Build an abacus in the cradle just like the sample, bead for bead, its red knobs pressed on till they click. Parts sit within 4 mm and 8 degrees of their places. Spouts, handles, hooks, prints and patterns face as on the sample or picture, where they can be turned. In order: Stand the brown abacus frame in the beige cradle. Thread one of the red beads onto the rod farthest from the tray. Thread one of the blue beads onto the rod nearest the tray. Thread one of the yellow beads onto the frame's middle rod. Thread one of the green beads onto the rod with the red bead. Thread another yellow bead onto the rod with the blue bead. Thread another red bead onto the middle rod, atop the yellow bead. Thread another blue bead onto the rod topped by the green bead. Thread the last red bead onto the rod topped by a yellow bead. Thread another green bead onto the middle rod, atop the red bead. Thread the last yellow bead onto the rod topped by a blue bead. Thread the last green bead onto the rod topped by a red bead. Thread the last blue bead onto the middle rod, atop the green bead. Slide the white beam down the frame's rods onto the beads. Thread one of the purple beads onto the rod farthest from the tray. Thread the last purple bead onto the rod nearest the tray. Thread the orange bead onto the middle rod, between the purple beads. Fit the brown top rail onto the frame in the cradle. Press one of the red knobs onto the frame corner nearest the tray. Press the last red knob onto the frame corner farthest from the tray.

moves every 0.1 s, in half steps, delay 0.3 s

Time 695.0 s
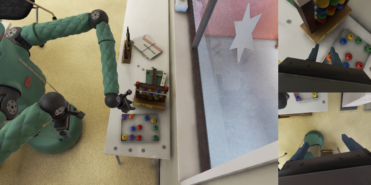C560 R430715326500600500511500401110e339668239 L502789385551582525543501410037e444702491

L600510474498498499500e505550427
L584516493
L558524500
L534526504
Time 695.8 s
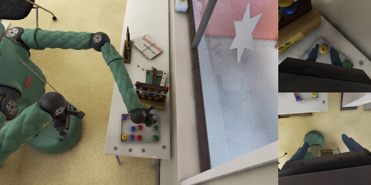C560 R430715326500600500511500401110e339668239 L535798369550582527547500412037e447719462

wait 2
L498496504
L497496505
L497496505
hold
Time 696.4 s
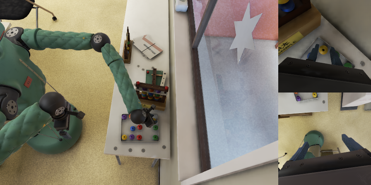C560 R430715326500600500511500401110e339668239 L535799369551582527547500412037e447720461

hold
L499504502501500498504
L499512502
L499520502500500500500e499522484
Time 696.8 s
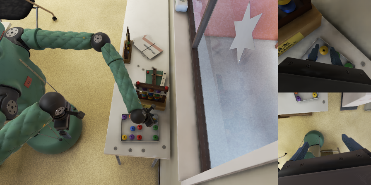C560 R430715326500600500511500401110e339668239 L535799370551582527547500412037e447720462

L498522504e500522482
L497516501
L497508501
L497500501
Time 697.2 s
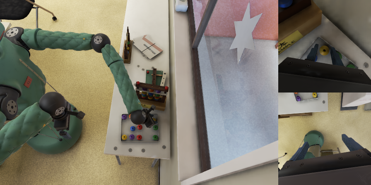C560 R430715326500600500511500401110e339668239 L535803370551582527547500412041e447721461

hold
hold
hold
L499496502500500500460
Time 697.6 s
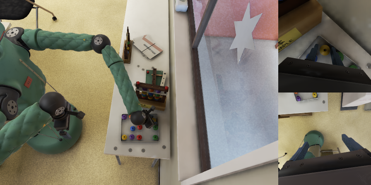C560 R430715326500600500511500401110e339668239 L535805370551582527547500412041e447723461

hold
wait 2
L497490501
L497476501
L491460504
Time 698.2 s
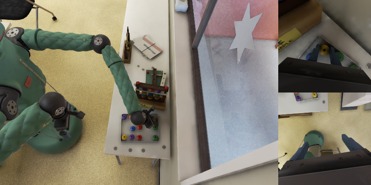C560 R430715326500600500511500401110e339668239 L535805370551582527547500412033e447723461

L479446510
L455440522500502500500e498462530
L427442535e496450554
L403450546499506502500e493448572
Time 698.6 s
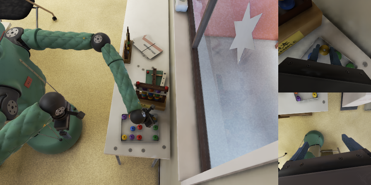C560 R430715326500600500511500401110e339668239 L534799370551582527547500411033e447720462

L394458555499512502500
L394460564500516500500
L399460572502520501500e481460600
L408460581501520503500e475460604
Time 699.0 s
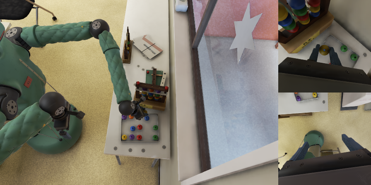C560 R429715326500600500511500401110e339668239 L517788378552582524543500410033e446707476

L416460592499520502500e468466614
L427462602499520502500e460474621
L436464609501520503500e453480626
L448464617502520501500e444484631
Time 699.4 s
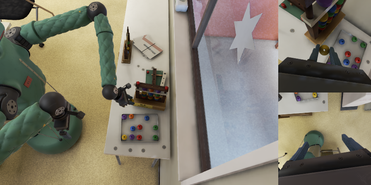C560 R430715326500600500511500401110e339668238 L496779395556581516528500404033e441696500

L461466619502520501500e436490633
L471468624500522500500e425500637
L480470624499522502500e417504631
L489472624499520502500e411512623
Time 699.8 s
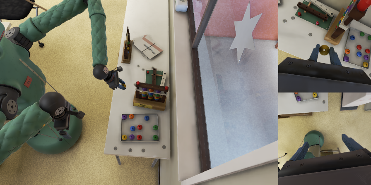C560 R430715326500600500511500401110e339668238 L484771419557582507513500401033e429690529

L497474626502520501500e408520617
L504474627503520499500e405526609
L506474626500520500500e401526600
L508476627500520500500e401532591
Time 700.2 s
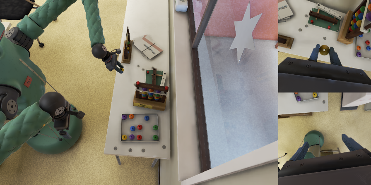C560 R429715326500600500511500401110e339669238 L480766446557582498496500400033e410690559

L508474627500520500500e401536582
L508478623500518500500e408536568
L508478623500514500500e417536555
L508484609500510500500e432532542
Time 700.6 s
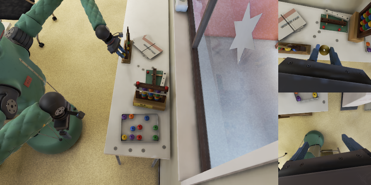C560 R429715326500600500511500401110e339669238 L482760474556582489481500402033e386696583

L508490596e446528531
L504502576501502498500e462526521
L504512555e478522513
L501518534e490514506
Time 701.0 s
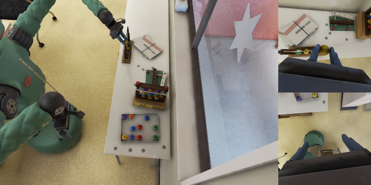C560 R429715326500600500511500401110e339669238 L484757499555582483471499404033e366703596

L498518513
L499512502
hold
hold
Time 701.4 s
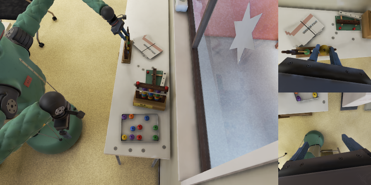C560 R430715327500600500511500401110e340669238 L485760510555582483470500404033e359708601

hold
hold
L496498498
L497498496
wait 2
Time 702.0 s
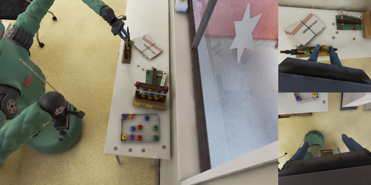C560 R430715327500600500511500401110e340669238 L485761510555582483471500404033e359709601

hold
L499504502
L499510502
L499514502
L500520500
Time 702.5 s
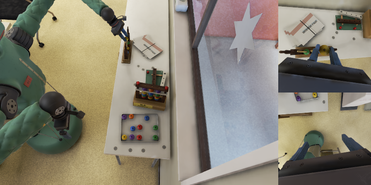C560 R430715327500600500511500401110e340669238 L485761510555582483470500404033e359709601

L498534499
L498548499
L497562501e515514496
L497570501
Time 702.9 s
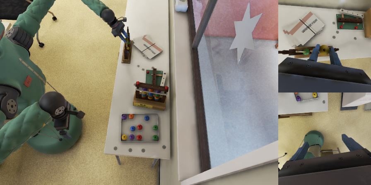C560 R430715327500600500511500401110e340669238 L486765510555582483470500404033e359710601

L498572499
L498566499
L497556501
L497542501e516510495
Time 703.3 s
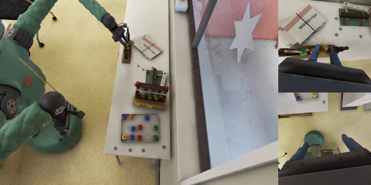C560 R430715327500600500511500401110e340669238 L486779510555582483470500404033e361714601

L498526499
L498516499
hold
hold
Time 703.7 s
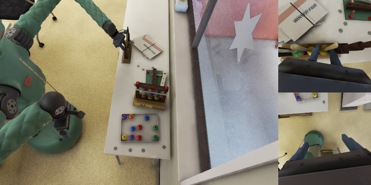C560 R430715327500600500511500401110e340669238 L486792510555582483470500404033e363718601

hold
hold
L497498501500500500510
L497498501500500500505
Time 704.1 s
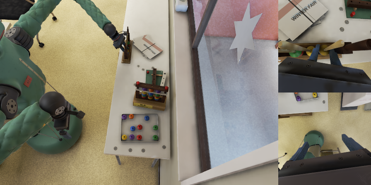C560 R430715327500600500511500401110e340669238 L486795510555582483470500404033e364719601

hold
hold
L498494499
L497486501
L492476503
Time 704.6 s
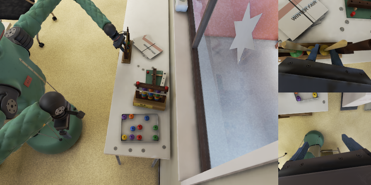C560 R430715327500600500511500401110e340669238 L485795510555582483470500404038e364719601

L471472508
L451472513
L439474510
L442478496e465500512
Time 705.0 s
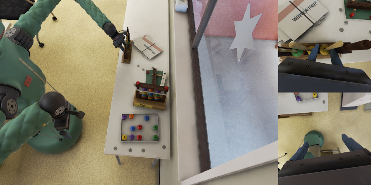C560 R430715327500600500511500401110e340669238 L485792510555582483471500404038e362718601

L457484470e498492499
L476488441e533484487
L492490409501498503500e574474472
L504490386502496501500e607472455
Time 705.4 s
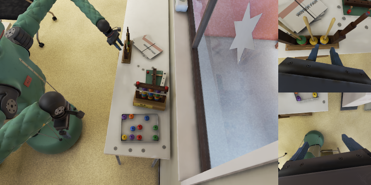C560 R429714327500600500511500401110e339669238 L473787511555581483471500404038e352720605

L511494376500496500500e621472442
L516496369498494499500e629472430
L519498369500494500500e632474419
L522498370500494500500e631480409
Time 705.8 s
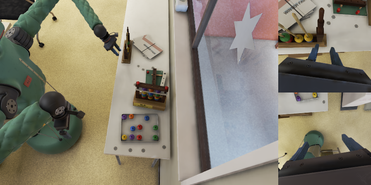C560 R430715327500600500511500401110e340669238 L471785493555582484472500404038e365715599

L525498374498494499500e621484402
L526500372498494499500e617492395
L528500377500494500500e608498391
L530500374500494500500e604498382
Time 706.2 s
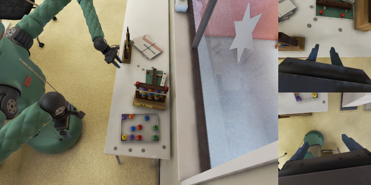C560 R430715326500600500511500401110e340669238 L476785464556582487477500403038e393709582

L530502377498494499500e592500378
L530502377499494497500e583504378
L530500377501494498500e577508373
L533500376500494500500e569512371
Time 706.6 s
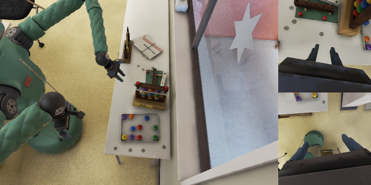C560 R430715326500600500511500401110e339669238 L482786435556582490482500402038e417706558

L534502378498494499500e559516373
L537504377498494499500e553516368
L539504377500494500500e547522367
L541504382498494499500e538526371
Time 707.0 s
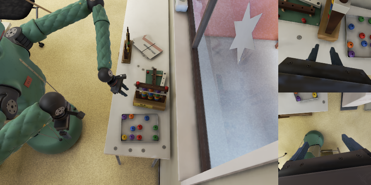C560 R430715326500600500511500401110e339669238 L490787408557582493487501401038e434706530

L543506387499494497500e529526376
L547506398499496497500e521528381
L547510414
L546512436500498500500
